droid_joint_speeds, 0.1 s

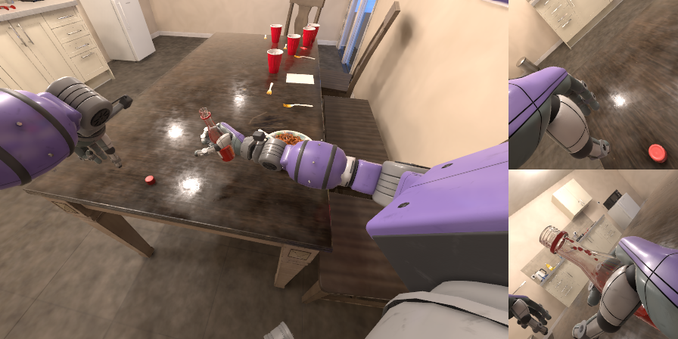R joints 54 49 -43 95 32 6 102, 603 -143 155, 35 93 -10, 94 -34 10, 11, tips 13 0 124, 19 29 100, 6 23 79, -7 22 77. L joints 113 13 -91 62 49 -82 88, 687 89 134, 0 0 -100, -82 -58 0, 47, tips 15 -16 125, 24 -77 125, 6 -78 126, -10 -41 66. Torso joints 389. Camera 165 -44 506, 55 -37 -75, -56 -83 0

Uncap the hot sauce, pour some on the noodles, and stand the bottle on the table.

[-0.04, -0.68, 0.07, -0.20, 0.03, -0.03, -0.10, 0.91, 0.000, 0.000, 0.000, 0.000, 0.000, 0.000, 0.000, 0.000, 0.000, 0.000, 0.000, 0.000, 0.00, -0.01, 0.00, -0.02, 0.00, 0.01, -0.01, 0.52, 0.000, 0.000, 0.000, 0.000, 0.000, 0.000, 0.000, 0.000, 0.000, 0.000, 0.000, 0.000, 0.000]
